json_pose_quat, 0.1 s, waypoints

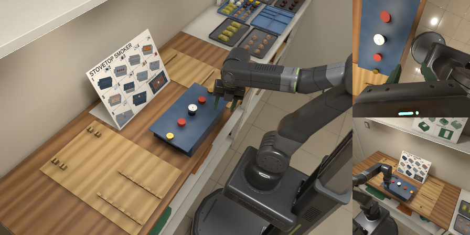R 304 -34 233, 0 0 -100, -91 -42 0, 54. Base. Camera 95 743 1036, 31 -58 -75, -84 -54 7
{"arm": {"position": [0.304, -0.034, 0.233], "rotation": [0.002, -0.841, 0.541, 0.000], "gripper": 0.054}, "base": [0.000, 0.000, 0.000]}

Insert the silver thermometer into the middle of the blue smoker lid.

{"done": true}
